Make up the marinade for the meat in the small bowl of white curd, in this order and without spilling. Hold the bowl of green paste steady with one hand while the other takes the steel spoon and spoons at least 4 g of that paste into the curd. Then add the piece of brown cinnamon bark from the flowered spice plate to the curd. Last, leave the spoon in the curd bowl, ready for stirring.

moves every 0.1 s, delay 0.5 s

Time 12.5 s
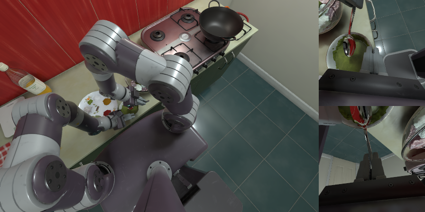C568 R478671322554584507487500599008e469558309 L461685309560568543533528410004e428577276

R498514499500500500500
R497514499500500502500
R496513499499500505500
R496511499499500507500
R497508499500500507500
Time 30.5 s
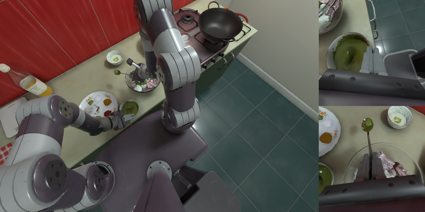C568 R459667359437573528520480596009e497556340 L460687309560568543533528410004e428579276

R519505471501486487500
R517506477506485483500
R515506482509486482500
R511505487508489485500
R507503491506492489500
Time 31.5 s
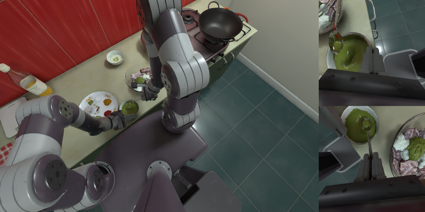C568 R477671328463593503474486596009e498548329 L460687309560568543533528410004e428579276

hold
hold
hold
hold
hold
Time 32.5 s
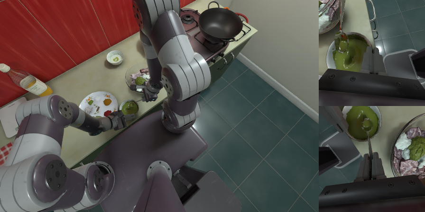C568 R477671328465594503472486595009e497548328 L460687309560568543533528410004e428579276

hold
R499502500501500499500
R498505500502499498500
R498509499503498498500e493508496
R497512498504497498500e492512496 Le501500500
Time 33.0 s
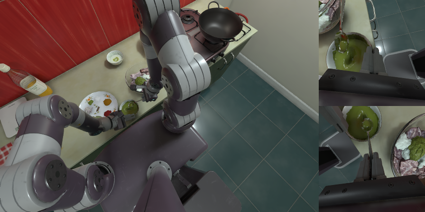C568 R477671328465594503472486595009e497548328 L460687309560568543533528410004e428579276

R496514498
R496515497502498502500
R496516496500499505500
R497514494498501508500
R498511492496502510500
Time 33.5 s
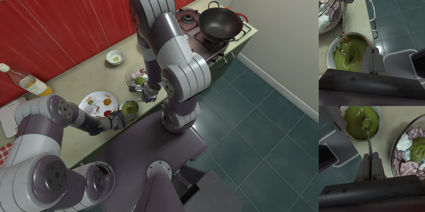C568 R476674328468594506469483594009e494550326 L460685309560568543533528410004e428578276

R498509490494503510500
R498507490492503510500
R498506490490504510500
R498505492489504511500
R499504493489504511500
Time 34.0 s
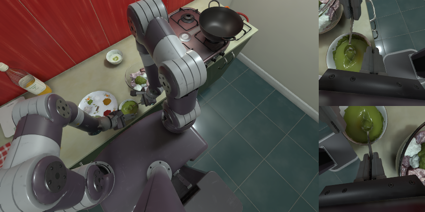C568 R474681326459591505471482594009e493561334 L460685309560568543533528410004e428577276

R500502496490503512500
R501501498492502514500
R502498500495501514500
R502495502497501513500
R501488506498503508500e521500501
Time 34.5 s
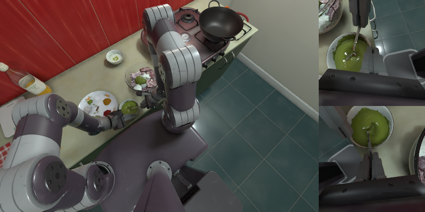C568 R473684321443582493480494598009e501572346 L460685309560568543533528410004e428577276

R499481509499505504500 L500499499
R497475513501507498500
R494472517502510494500
R490474521503512494500
R486478525504515495500
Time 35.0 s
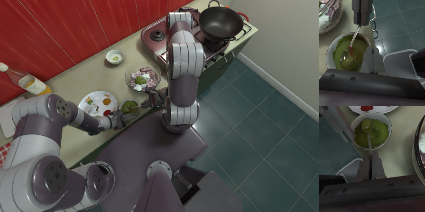C569 R473682322426566488484500599009e517580353 L460685309559568543533528410004e428577276

R482483529505517497500
R480487532506519498500
R478490534507519498500
R477492535507518498500
R477494537507517497500
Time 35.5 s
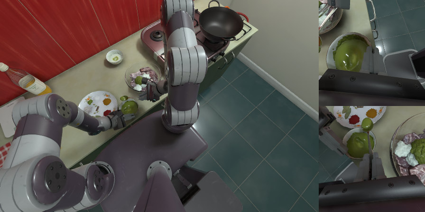C568 R469669334431572507507496600009e509561344 L460685309560568543533528410004e428577276

R478497538507516496500
R478499540507515496500
R478501541507514495500
R479503541506514494500
R479503542506513494500
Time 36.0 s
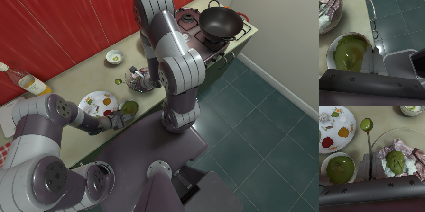C568 R457666353442573536537484592009e493555333 L461685309560568543533528410004e428577276

R478503542507512494500
R480503540507510494500
R484503537506505491500
R488502535506500488500
R493501530505493485500
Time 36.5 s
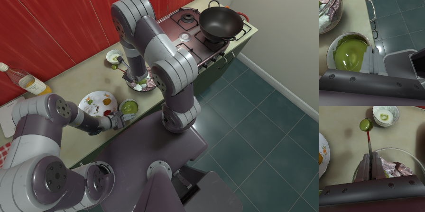C568 R446667375460572556556471578009e481557331 L461685309560568543533528410004e428577276

R497500527505488483500
R499498525504485482500
R498498524503485482500
R497497522503485483500
R496498519503487484500
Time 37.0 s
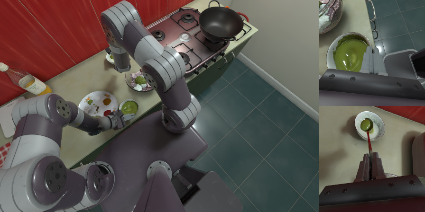C568 R439668393475573564548452573009e474563334 L461685309560568543533528410004e429577276

R497498514503490488500
R498498508502493492500
R499498503
hold
hold
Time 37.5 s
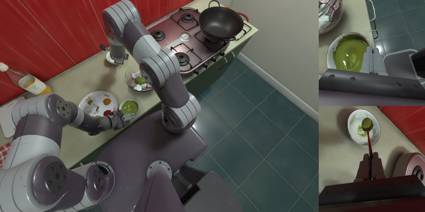C569 R437668404481576562515439578009e473565340 L461685308560568543533528410004e428577276

hold
hold
hold
hold
hold
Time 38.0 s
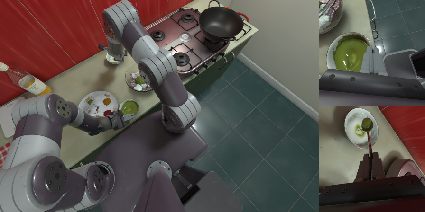C569 R437668406483576563506437578009e473566341 L461685309560568543533528410004e428577276

hold
hold
hold
hold
hold
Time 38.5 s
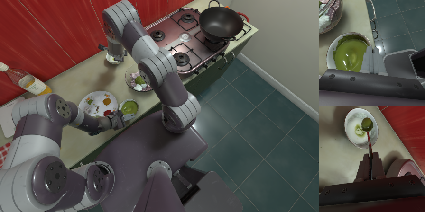C569 R437668406483576563506437578009e473566341 L461685309560568543533528410004e428577276

hold
hold
hold
R500500500502497497500
R500502500504495494500
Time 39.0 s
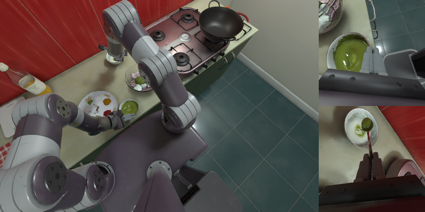C569 R437668406483576563506437578009e473566341 L461685309560568543533528410004e428577276

R499505500506492489500
R498508499508489485500
R498510498508489485500
R498511498507491488500
R498512498505494492500
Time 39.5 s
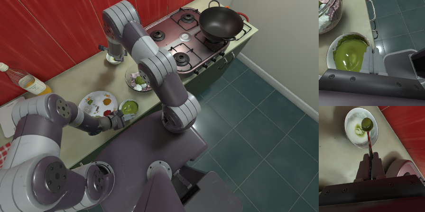C569 R436669407484575564499435576009e472567341 L461685309560568543533528410004e428577276

R500512499503496495500
R502508501504496497500
R504505503505494497500
R505501505506493496500
R506498507507493495500
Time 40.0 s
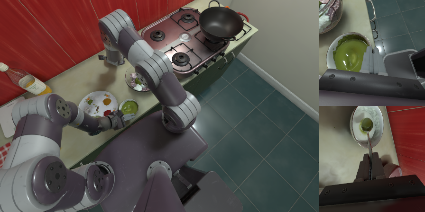C569 R435674406489570570474430566009e467574341 L461685309560568543533528410004e429577276

R507497508506494495500
R507497507505496497500
R507495507
R507492505501499500500
R505488504
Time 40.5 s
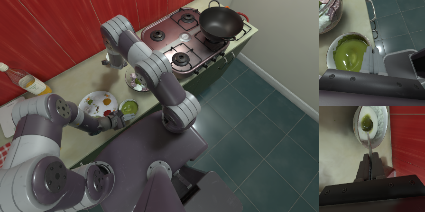C569 R437677409486563576461426554009e467578343 L461685309560568543533528410004e428577276

R503486502
R501482500
R499480498499501501500
R497481498496502504500
R497485500492504507500 L500500499500500500522
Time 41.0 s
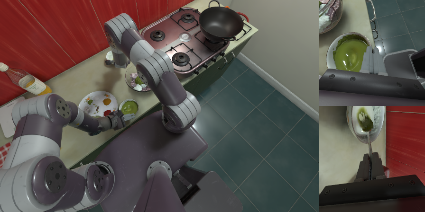C569 R440674412484561577458425551009e470576344 L461685309560568543533528410004e428577276

R499490503487506511500
R501496505484507515500 L501499499
R501499507482508517500 L501495498
R501500506481509518500 L501490497
R500500506481509518500 L497485497500498500500
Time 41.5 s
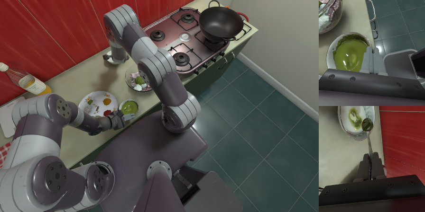C568 R439665413483565574463426556009e473568342 L461685309560568543533528410015e428577276

R501501505481509518500 L490482497500494500500
R501502504481509517500 L475485502500488499500
R499501503481508518500 L461490507500482499500
R497501502482508517500 L450495511500478499500
R497501502484507516500 L444497513500475499500
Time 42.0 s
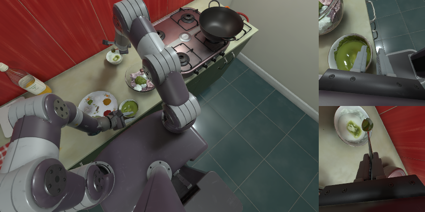C569 R439665416472579554494442582009e481567347 L460681308559568544534528410026e429574274

R498501501488506512500 L442499513499474496500
R499500500492504508500 L444500512498474494500
R499499500496502504500 L445502512497474491500
L446502511497475489500
L448502510497476488500
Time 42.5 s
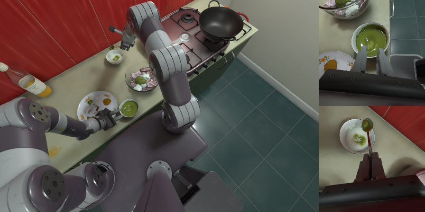C569 R439667418454583532520475595009e489573352 L439677312543567560562527426026e420570267

L453502509497478489500
L464502507498482491500
L476501505499488494500
L488500502500494497500
hold
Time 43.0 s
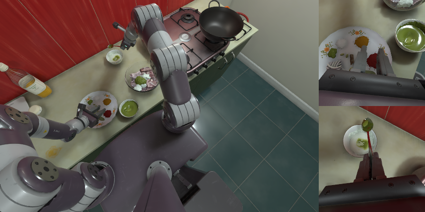C569 R438667418449582527525484595009e490575354 L412677318526564572591510459026e408573265

hold
hold
hold
L501504501500499501497
L501509503500498500500
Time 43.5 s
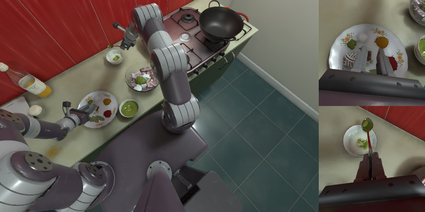C569 R438667418449582527525484595009e490575354 L400678320519563575597500476026e403575265

L502516505500497500500
L503519507500496500500
L503520507
L502518505500498500500
L501515502
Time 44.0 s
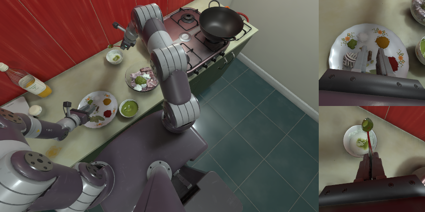C569 R438667418449582527525484595009e490575354 L400681321517564575598500478023e403577266

L501511501
L501507500
L501503499
L501501499
hold
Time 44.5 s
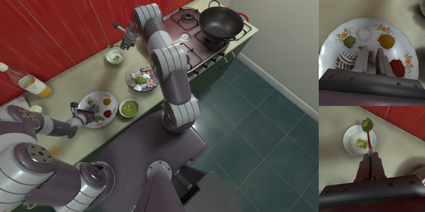C569 R438667418449582527525484595009e490575354 L401691324514564576598500482023e403586270

hold
hold
L500499499500500501497
L500500499500500501496
L500500499500500500497
